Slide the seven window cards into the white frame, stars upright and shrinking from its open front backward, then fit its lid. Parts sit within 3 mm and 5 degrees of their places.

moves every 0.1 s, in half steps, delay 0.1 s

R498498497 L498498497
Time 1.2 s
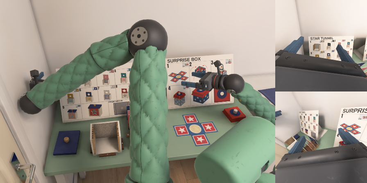C537 R563655485421525556559509580110e702721443 L409641470510511599599511488110e507566401

B497498500
B489494500
B477489500
B466483501
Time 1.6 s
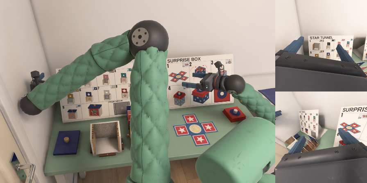C537 R564656483421525556559509580110e704721441 L410642468511511599599510488110e509566399

B457478501
B448474501
B444472500
B440470500
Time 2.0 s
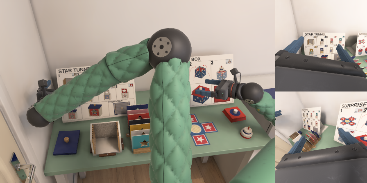C537 R578655466421524556559509580110e715721427 L424640450510511599599511489110e521566384

R498498501 B440470501
B442472501
B447474500
B453477500
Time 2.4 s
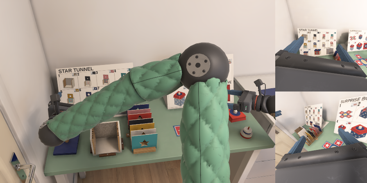C537 R595655445420525555559509580110e732721406 L440641429510511599599511489110e537566364

B463481500
B474487500
B486493500
hold
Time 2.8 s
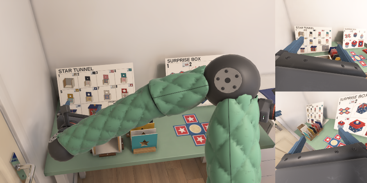C537 R605655433420524555559509580110e743721393 L450640417510511599599511489110e548567350

hold
hold
hold
hold
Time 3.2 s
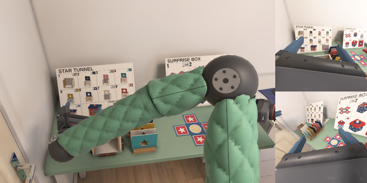C537 R604656434421525555559509580110e744721392 L450641418510511599599510489110e549566349

hold
hold
L497500499
R498494497 L498494497
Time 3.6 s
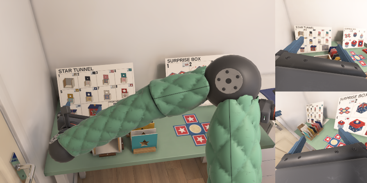C537 R604655433420525555559509580110e744721391 L450641417510511599599511489110e549566349

R500482496e499490498 L500482496e498492508
R500468496e499476498 L500468496e496478509
R498454497e499462498 L498456497e497466511
R498446497e497458502 L498448497e500462507
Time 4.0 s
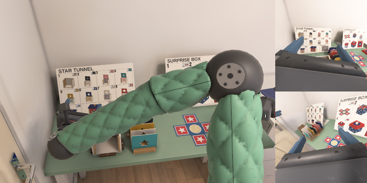C537 R605651433420525555559509580110e744718392 L450636417510511599599511489110e550563349

R499444498e495456503 L498446497e501462506
R499450498e497460502 L499450498e500464507
R499452498e497462499 L499454498e499464510
R498456497e497464499 L498456497e497466511
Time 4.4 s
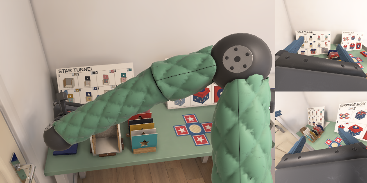C537 R605641433421525555559509580110e744708392 L450626417510511599599511489110e550554348

R498454497e497462499 L498454497e497464511
R498452497e497460499 L498452497e498462508
R498454497e499462498 L498456497e496464509
R498454497e499462498 L498456497e497466511
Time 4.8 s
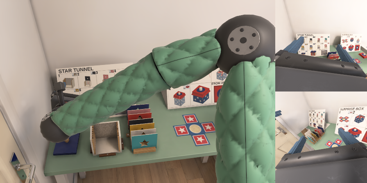C537 R605632433420525555559509580110e743699392 L450617417510511599599511489110e550545348

R498454497e497462499 L498456497e497466511
R498456497e497464499 L498456497e497466511
R498460497e500466496 L498460497e495466512
R498470497e502472492 L498472497e490470515
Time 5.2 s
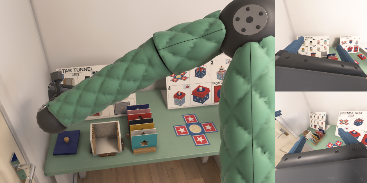C537 R605623433420525555559509580110e743690392 L450608417510511599599511489110e550536348

R499484498e499486494 L498486497
Re496500498
hold
R498494497
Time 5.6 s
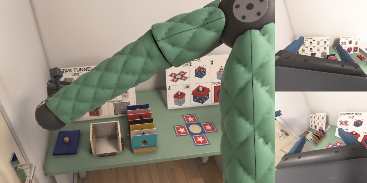C537 R605621433421525555559509580110e744686391 L450606417510511599599511489110e549531349

hold
R495496496500500500460 L498496497500500500460
R484504500501498497460 L495510496497502499460
R465514504501494497460 L491530496491504501460
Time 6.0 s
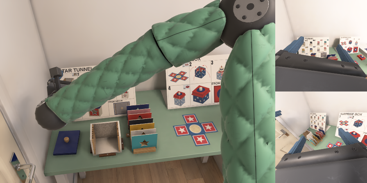C537 R604621433420525555559509580110e744686391 L450606417510511599599511489110e549531349

R438532513501486495460 L485564497484508500460
R416546519500482493460 L480590498478512501461
R403554520499480491460 L476606495473514502500e449554555
R399554517501478490476 L475610494470514501500
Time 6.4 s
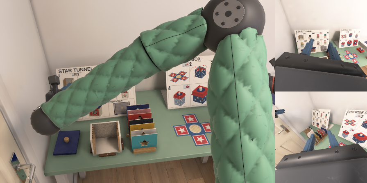C537 R591629437416528547551507586032e735690396 L448621417516524596598510481048e544536355

R399554517501478490500e430514531 L476610491470514501500
R402552518501478490500e430512531 L478608490470514501500
R403554520501478490500 L478606490470514501500
R400558519498478489500 L477606493472514500500
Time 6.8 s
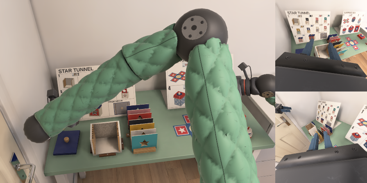C537 R570641441412534534537503593018e721693403 L443644416526543586595505469048e534547365

R403556520499478491500 L481584495478512501500
R403554520501478490500 L487558494485508502500e474548531
R403556520501478490500 L494528494491504501500
R404552519501480490500
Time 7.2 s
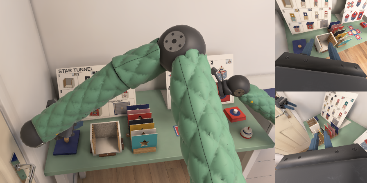C537 R549653446411541519522501598018e705695408 L439661416532555577592500462048e527559373

R404554519501480490500
R404556522501478490500
R404558522499478491500
R406556522499480491500
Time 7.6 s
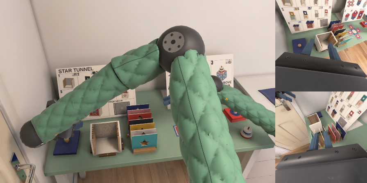C537 R528666451412547505506500600018e687695413 L439661415532556577592500462048e527560374

R408554521501480490500
R412552519501480490500
R426542516500482493500
R450528510501488495500
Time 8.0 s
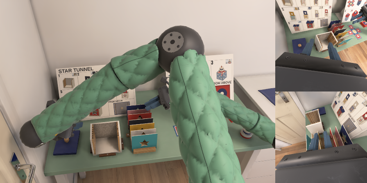C537 R509678455416553492491500600018e667693416 L439661415532556577592500462048e527560374

R475512505501494497500
hold
hold
hold
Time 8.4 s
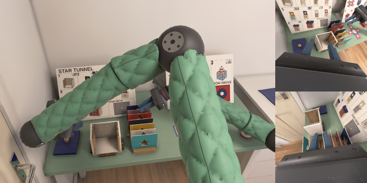C537 R504681457417555489487500599018e659692416 L439661415532556577592500462048e527560374

hold
hold
R503496498
R505494497 L505494497
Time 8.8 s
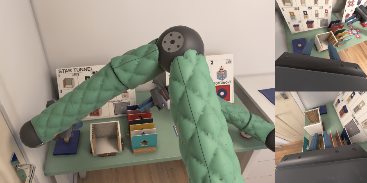C537 R503681457417555489487500599018e659692416 L439661415532556577592500462048e527560374

hold
R503494498
hold
hold
R503510498
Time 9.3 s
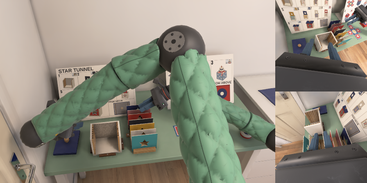C537 R504680457417555489487500599018e659692416 L439661415532556577592500462048e527559374

R503528498
R503554498
R503566498
R503560498
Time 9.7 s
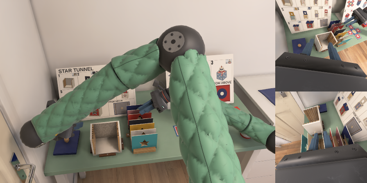C537 R504686457417555489487500599018e660695415 L439661415532556577592500462048e527559374

R503540498
R503518498
hold
R502496499
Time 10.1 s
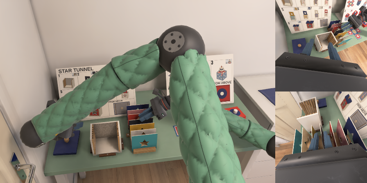C537 R504696456417555489487500599018e661700412 L439661415532556577592500462048e527560374

hold
R502496499500500500482
hold
hold
hold
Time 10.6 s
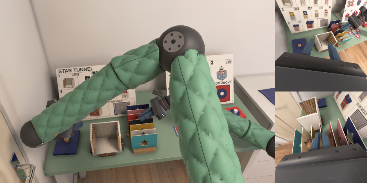C537 R504696457417555489487500599002e661700412 L439661415532556577592500462048e527560374

R503494498
R503480498
R503458498
R502426499
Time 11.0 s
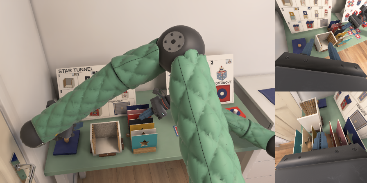C537 R504694457417555489487500599002e661699413 L439661415532556577592500462048e527560374

R501404497
R495390496e472452519
R487388494e463448519
R463402489e445448516
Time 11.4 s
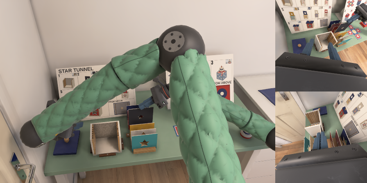C537 R503675456417555489487500599002e659691416 L439661415532556577592500462048e527559374

R440420484501500497500e426446513
R416450479501500495500e408452505
R402474479501500495500e399458497
R395496475501500495500e393468488
